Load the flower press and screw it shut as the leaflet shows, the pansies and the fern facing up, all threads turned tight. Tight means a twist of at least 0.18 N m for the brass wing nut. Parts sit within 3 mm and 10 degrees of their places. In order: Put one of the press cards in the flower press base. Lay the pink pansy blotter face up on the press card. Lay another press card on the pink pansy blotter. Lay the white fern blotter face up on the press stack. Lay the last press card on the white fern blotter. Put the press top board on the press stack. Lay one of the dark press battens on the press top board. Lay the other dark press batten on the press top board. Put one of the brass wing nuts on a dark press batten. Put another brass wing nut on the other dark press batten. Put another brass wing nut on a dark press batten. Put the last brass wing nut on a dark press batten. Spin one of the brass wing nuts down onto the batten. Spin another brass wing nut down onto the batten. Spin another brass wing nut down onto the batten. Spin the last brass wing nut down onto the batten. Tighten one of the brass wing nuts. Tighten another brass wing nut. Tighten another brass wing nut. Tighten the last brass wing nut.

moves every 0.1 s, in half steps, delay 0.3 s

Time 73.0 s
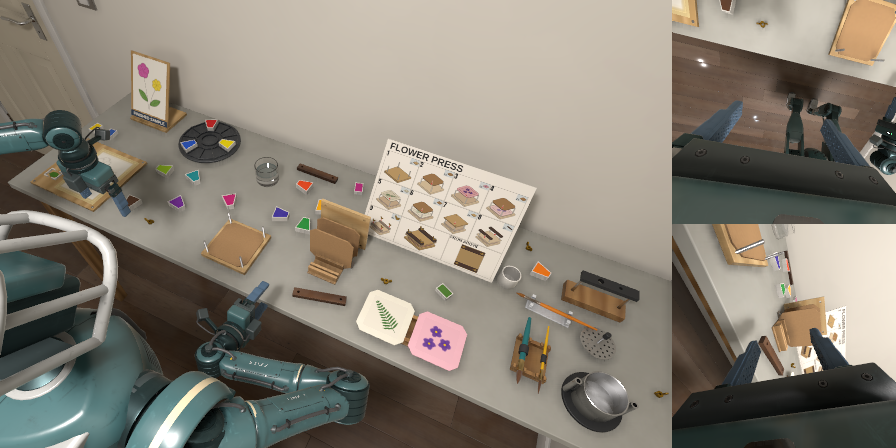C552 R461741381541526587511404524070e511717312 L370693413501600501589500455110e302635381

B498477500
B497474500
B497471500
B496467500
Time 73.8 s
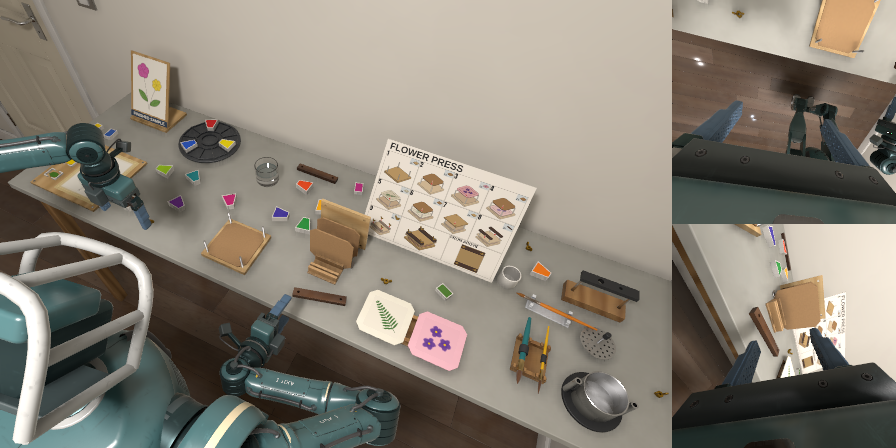C552 R478741370541526587511404524070e529717301 L387693402500600501589500455110e320635369

B496461501
B496460501
B496460500
B496462500
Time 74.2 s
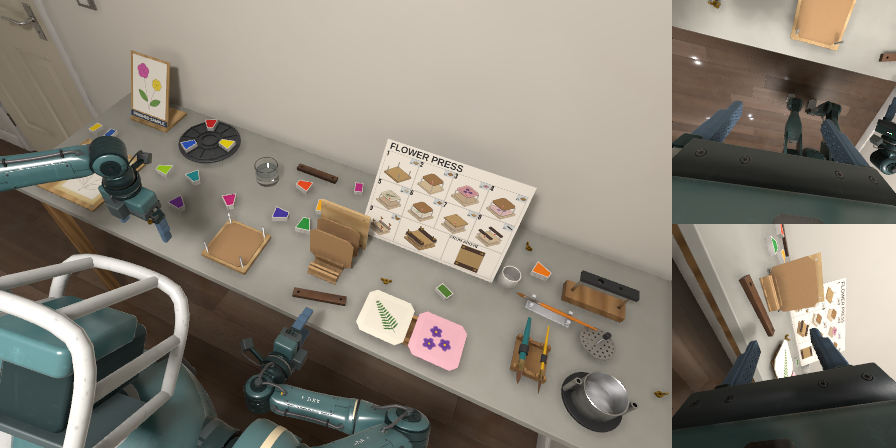C552 R492741362541526587511404524070e543717292 L401692393500600501589500455110e334635361

B496463500
B496464500
B496466500
B496469500
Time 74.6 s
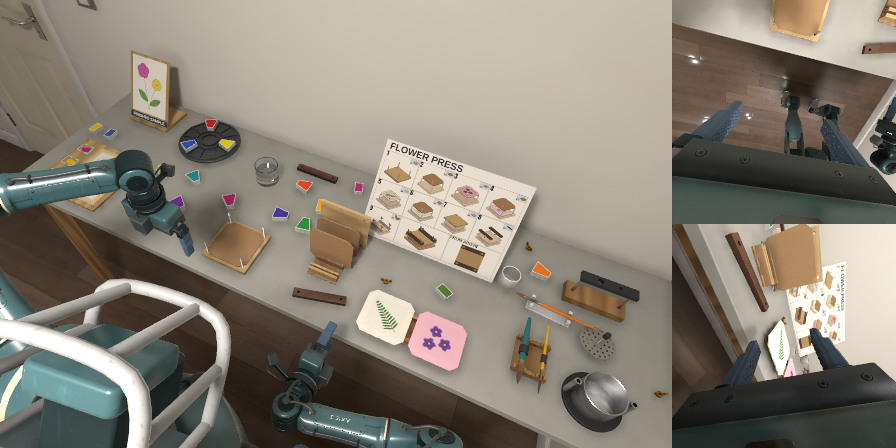C552 R506741353541526587511404524070e557717284 L415692385500600501590500455110e348635352

B497472500
B497474500
B498477500
B498481500
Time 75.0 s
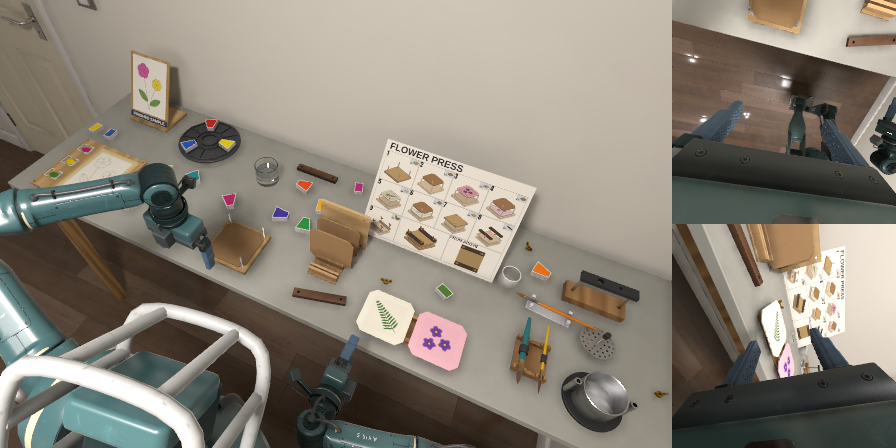C552 R518741345541526587511404524070e568717276 L427692377500600501590500455110e359635345

B498485500
B498489500
B499494500
hold
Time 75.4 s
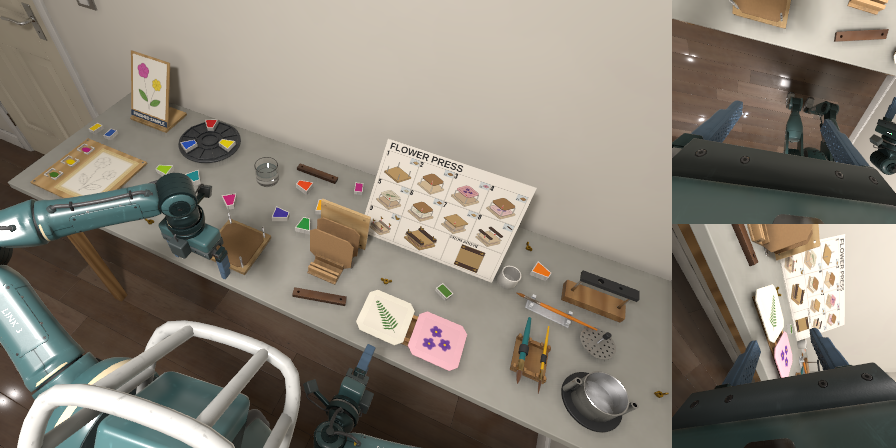C552 R526741340541526587511404524070e575717272 L435692372500600501590500455110e366635340

hold
hold
hold
hold
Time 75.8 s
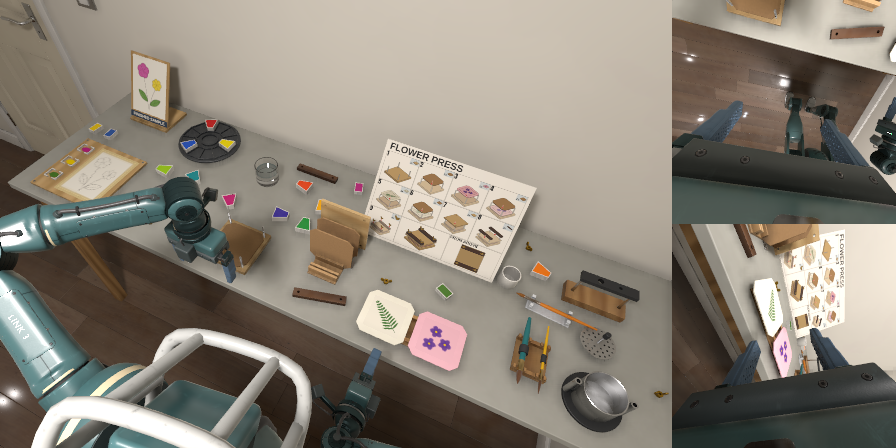C552 R528741339541526587511404524070e577717271 L436693371500600501590500455110e368635339

R528504503495500503500
R560510508490500506500
R591510510486498507500
R603510511483498508500
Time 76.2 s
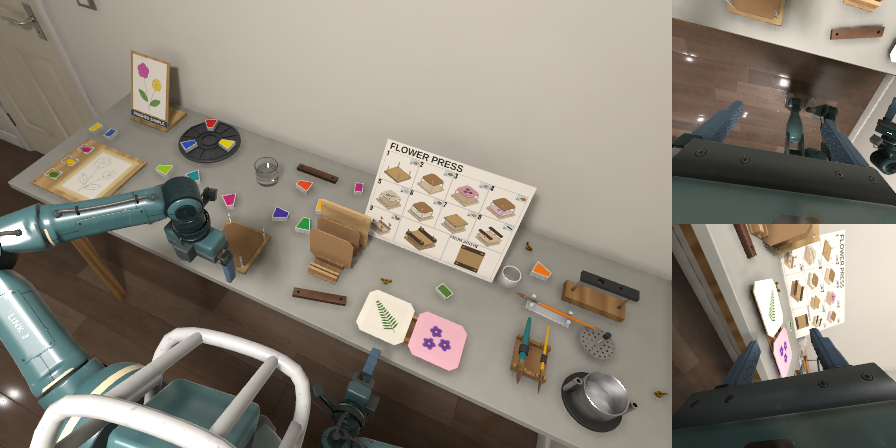C552 R528741339541527587511404524070e578716269 L436693371500600501590500455110e368635339

R605512512481498509500e544426427
R599518510483500508500
R577518508488500507500
R552518506491500504500
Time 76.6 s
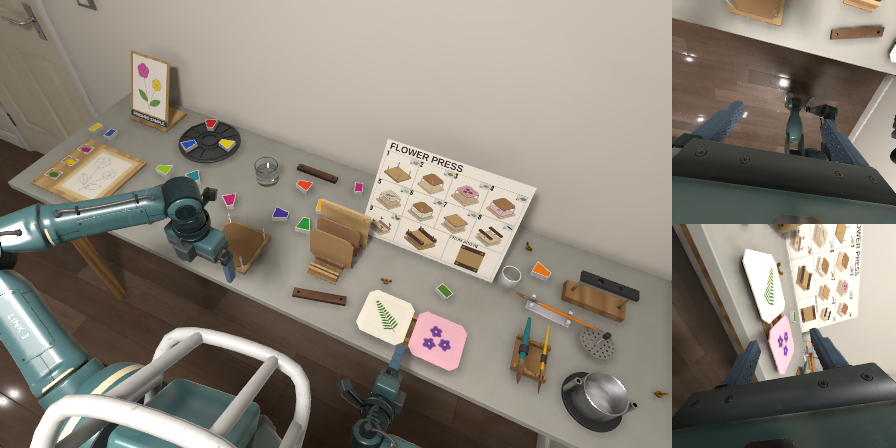C552 R547743341539538584516408535070e588703254 L436692371500600501590500455110e368635339

R526510503
hold
hold
hold
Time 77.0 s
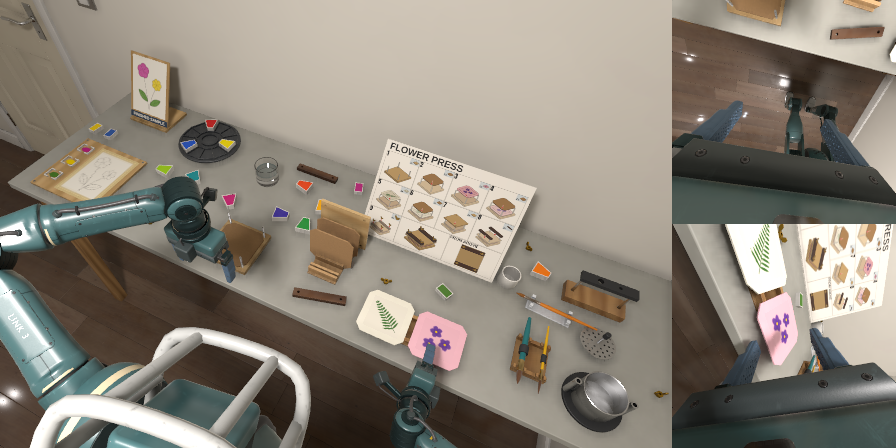C552 R562747343537547580519412542070e591697247 L436692371500600501590500455110e368635339

hold
hold
hold
R500500500499500502500
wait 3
R509506505
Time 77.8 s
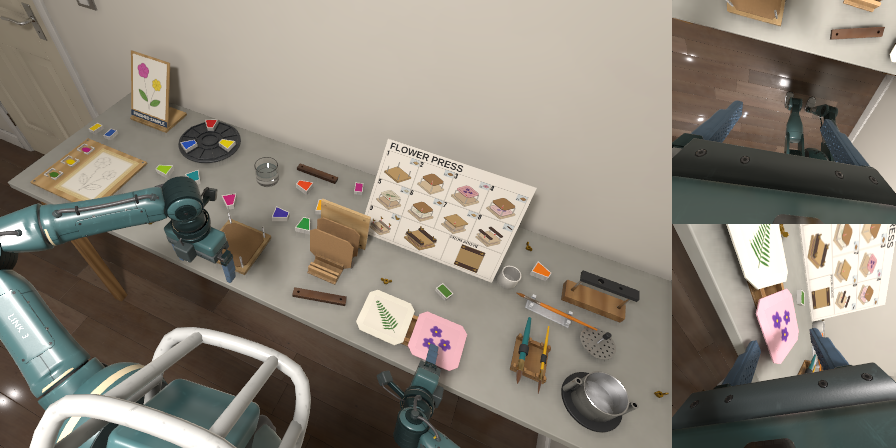C552 R562747343537547580520412543070e591697247 L436693371500600501590500455110e368635339

R516510510498500499500
R520512512
R517510513
R513510512
R509510513
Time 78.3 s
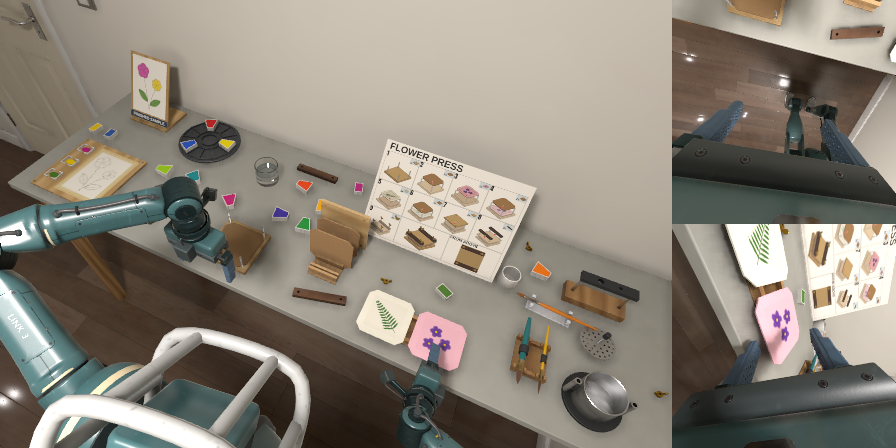C552 R564749344537548580520412543070e591697247 L436692371500600501590500455110e368635339

R508510517
R509512519
R507510519
R507508514
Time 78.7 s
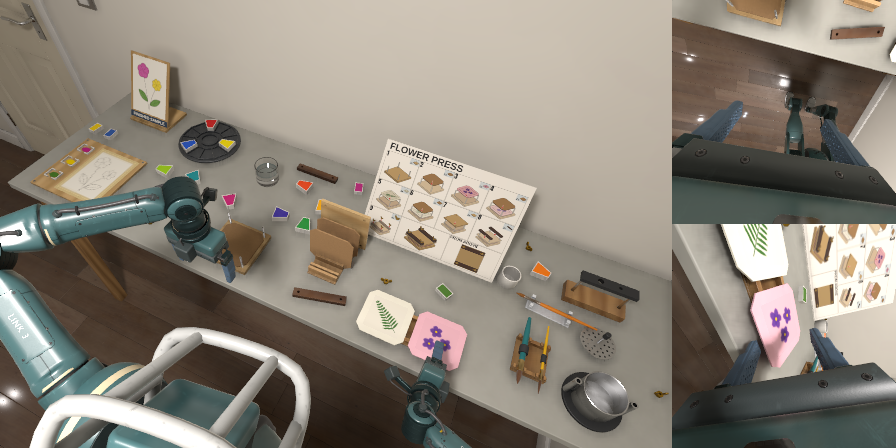C552 R567751347537548580520412543070e590698248 L436692371500600501590500455110e368635339

hold
R499500502500500500460
R500496500500500500460
R500492500500500500460
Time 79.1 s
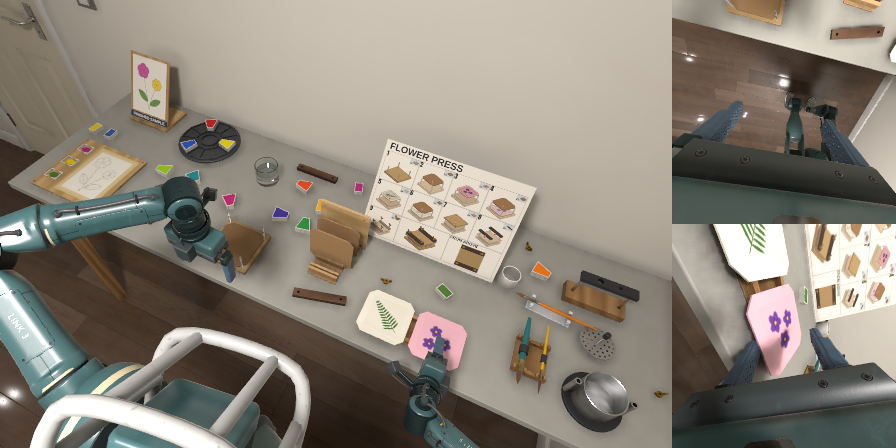C552 R568753350537548580520412543070e590699250 L436693371500600501590500455110e368635339

R500488500502500499460
R500486500505500497460
R502484501505500497461
R502484501504500499500
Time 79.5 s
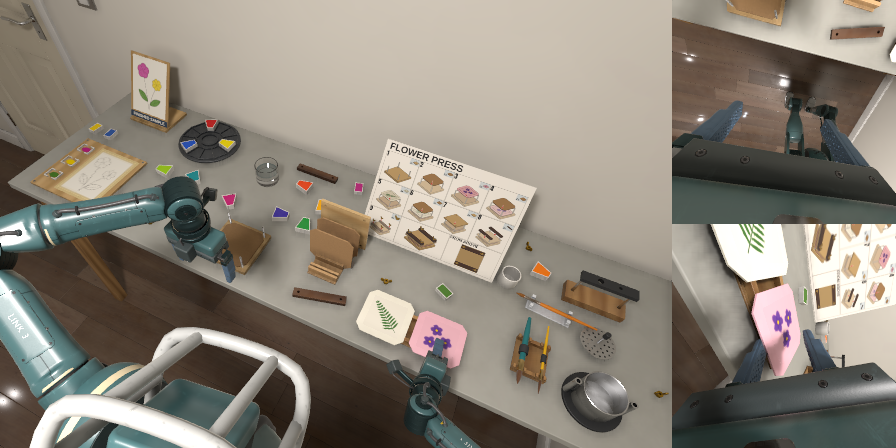C552 R568752350537548580520412543043e590699250 L436693371500600501590500455110e368635339

R499486502
R499492502502500499500
R500496500
hold
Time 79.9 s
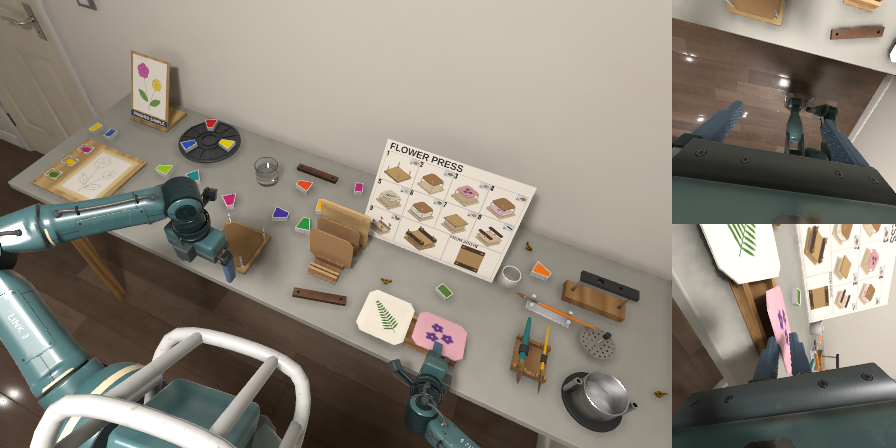C552 R569748350537544582519410540007e590698249 L436693371500600501590500455110e368635339

hold
R500500500
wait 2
R499486498
R495472495e505482497
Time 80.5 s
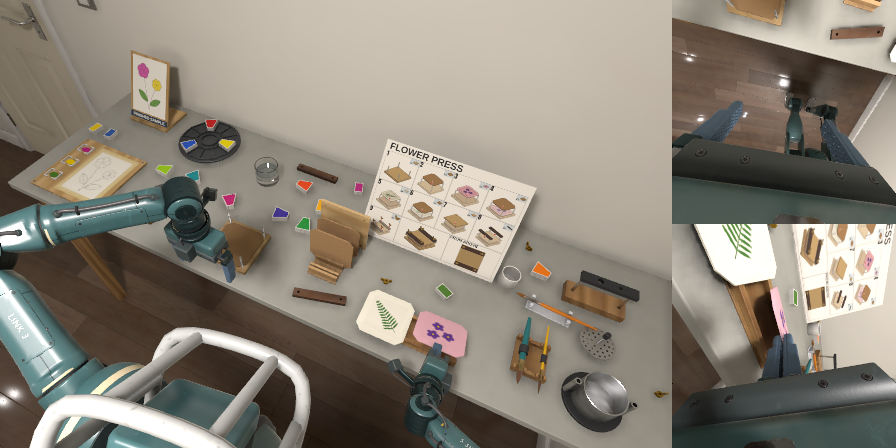C552 R568748350538543582518410540002e590698249 L436693371500600501590500455110e368635339

R483452493502500499500
R468438496
R442428507507502498500
R416426519510502494500
